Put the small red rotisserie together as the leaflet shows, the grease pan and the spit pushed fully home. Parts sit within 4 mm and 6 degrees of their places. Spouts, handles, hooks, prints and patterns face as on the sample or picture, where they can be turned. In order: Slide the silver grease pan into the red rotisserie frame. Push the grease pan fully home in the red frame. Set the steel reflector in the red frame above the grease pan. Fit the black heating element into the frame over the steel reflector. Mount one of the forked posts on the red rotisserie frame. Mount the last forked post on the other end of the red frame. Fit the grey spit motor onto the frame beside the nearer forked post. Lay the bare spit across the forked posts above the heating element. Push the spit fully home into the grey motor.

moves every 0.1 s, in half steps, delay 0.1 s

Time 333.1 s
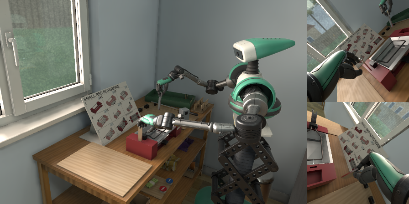C521 R521637635483598495407483467000t515536624i517550624m506545562r490543556l478542551e620631676 L501646518475590534554543427026t515461625i521420626m504420625r488419622l472417609e600602451

R536500399500462496500
R534504401502464498500
R528514418502470498500
R522520437500476498500
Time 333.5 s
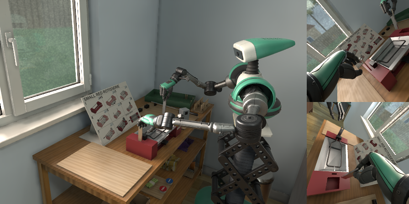C521 R529638611487599492421485441000t515536624i517550624m506545562r490543556l478542551e615633670 L501646518475590534554543427026t515461625i521420626m504420625r488419622l472417609e600602451

R512514466500486498500
R505504489
hold
hold
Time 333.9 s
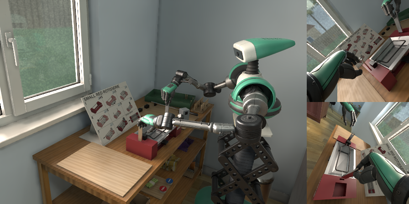C521 R531640605489599492426486434000t515536624i517550624m506545562r490543556l478542551e614634669 L501646518475590535554543427026t515461625i521420626m504420625r488419622l472417609e600602451

R500502500500492500500
R498506500502484498500
R498508500504482498500
R498508500504484498500i505478488
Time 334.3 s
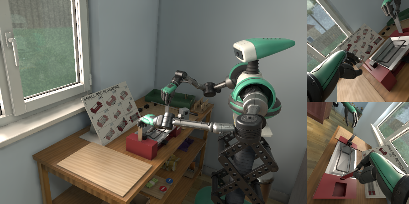C521 R531641605490599492430487430000t515536624i517550624m506545562r490543556l478542551e614634669 L501646518475590535554543427026t515461625i521420626m504420625r488419622l472417609e600602451

R500504500502490498500
hold
hold
hold
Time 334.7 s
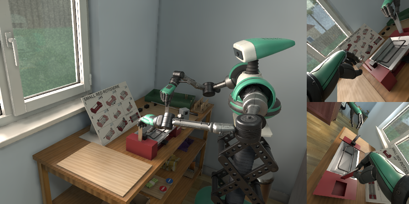C521 R531642605492599492435489425000t515536624i517551624m506545562r490543556l478542551e613633668 L501646518475590535554543427026t515461625i521420626m504420625r488419622l472417609e600602451

hold
hold
R500500502
hold
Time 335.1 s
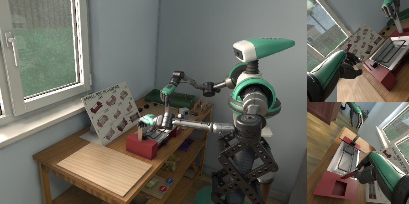C521 R531642605492599492435489425000t515536624i517551624m506545562r490543556l478542551e613633668 L501646518475590535554543427026t515461625i521420626m504420625r488419622l472417609e600602451

hold
hold
R502506498502500502500
R501512496504500503500
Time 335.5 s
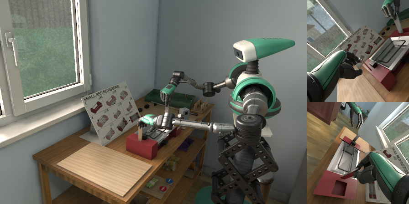C521 R531643605492599493435489425000t515536624i517551624m506545562r490543556l478542551e613633668 L501646518475590535554543427026t515461625i521420626m504420625r488419622l472417609e600602451

R502514498
R500508500
R500508500
R500508500
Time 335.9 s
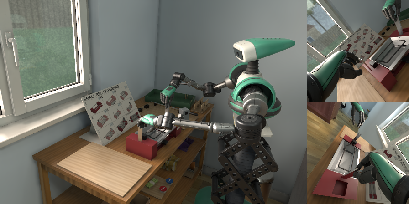C521 R531645605490599494435489425000t515536624i517551624m506545562r490543556l478542551e614634668 L501646518475590535554543427026t515461625i521420626m504420625r488419622l472417609e600602451

hold
hold
hold
R500516500
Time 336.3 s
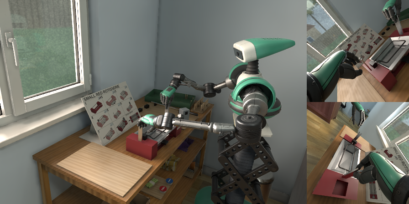C521 R531647605490599494435489425000t515536624i517551624m506545562r490543556l478542551e614635668 L501646518475590535554543427026t515461625i521420626m504420625r488419622l472417609e600602451

R500532500
R502540500
R500534500
R500522500
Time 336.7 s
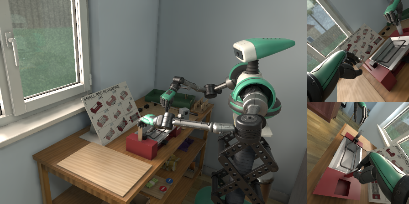C521 R530654605490599494435489425000t515536624i517551624m506545562r490543556l478542551e616637668 L501646518475590535554543427026t515461625i521420626m504420625r488419622l472417609e600602451

hold
hold
hold
R500502498t504515495i502488495
Rt501500500i500499500
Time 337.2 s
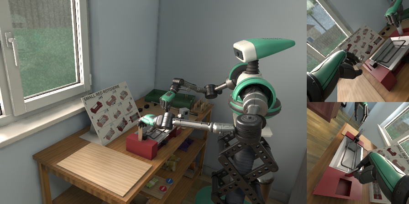C521 R530655605490599494435489425000t515536624i517551624m506545562r490543556l478542551e617637668 L501646518475590535554543427026t515461625i521420626m504420625r488419622l472417609e600602451

Rt500499500i500501500
Rt501499500i500501500
Rt501499500i500502500
Rt501498500i500503500
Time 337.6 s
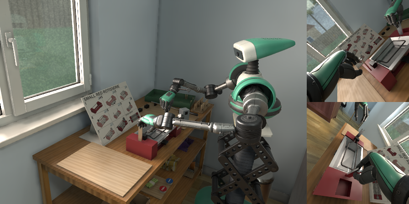C521 R530655605490599494435489425001t515533624i517553625m506545562r490543556l478542551e617637667 L501646518475590535554543427026t515461625i521420626m504420625r488419622l472417609e600602451

Rt501493500i499511500m500499504r500498503l501498502
Rt500493500i498511500m500500505r500497504l500499502
Rt500497500m500499504r500497504l500498505
Rt500501500m500498505r500499505l500500504
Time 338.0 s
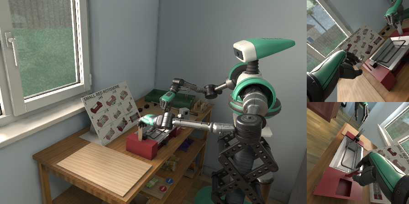C521 R530655605490599494435489425012t515527624i516563625m506545567r490540559l478541553e617638667 L501646518475590535554543427026t515461625i521420626m504420625r488419622l472417609e600602451

R500484502i500501501m500500504r500500504l500499502
R500460502m500501504r500501503l500500502
R500436500m500500503r500500502
R500420498m500500502r500500502l501500502
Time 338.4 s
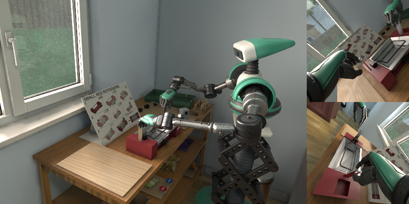C521 R530650605490599494435489425011t515529624i515565626m506544571r490540564l478540557e616636668 L501646518475590535554543427026t515461625i521420626m504420625r488419622l472417609e600602451

R500430500m500500502
R500464502m500500502
Rl500500501
R500500500
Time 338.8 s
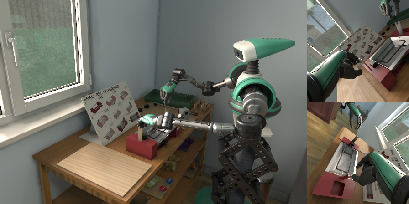C521 R530639605490599494435489425010t515529624i515565626m507544574r490540566l479540559e611632668 L501646518475590535554543427026t515461625i521420626m504420625r488419622l472417609e600602451

hold
hold
Rt500499501i500502501
Rt499490502i500512502m499501511r500500503l500499501
Rt499476502i501525501m498509531r499502527l502496513
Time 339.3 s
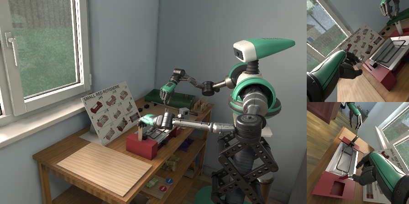C521 R530639605490599494435489425015t515526625i515569627m506543577r490540567l478539560e611632668 L501646518475590535554543427026t515461625i521420626m504420625r488419622l472417609e600602451

Rt500469500i503528500m497537546r497527551l499509538
Rt501470497i502526497m497559536r496555549l493542546
Ri505516496m500550516r498562525l491562528
Rm501527502l495549505
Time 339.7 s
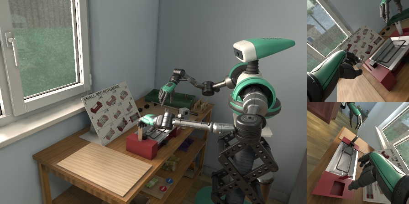C521 R530639605490599494435489425087t515493625i518600626m503590626r487579623l475564608e611632668 L501646518475590535554543427026t515461625i521420626m504420625r488419622l472417609e600602451

Rr501516498l499524494
Rm500503500r501505498l500511495
R518496516496504499500t500505501i500497500m500493500r500496499l501497502
R548492544487514494500t500510501i500492500m500488500r500489500l501496502
